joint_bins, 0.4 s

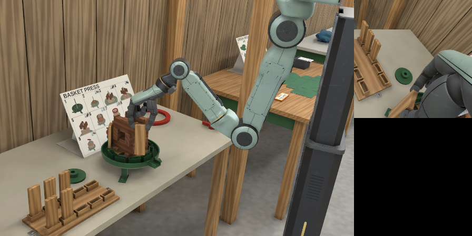R joints -8 5 130 8 -98 -1, 531 118 270, -1 9 -100, 97 25 1, 19, tips 20 30 148, 20 84 149, 8 53 76, -14 51 68. Torso joints 748. Base. Camera -31 1373 930, 29 -86 -41, -93 -35 8

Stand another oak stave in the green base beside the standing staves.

165 114 146 109 125 150 8 128 128 128 128 128 128 128 128 128 128 128 128 128 128 128 128
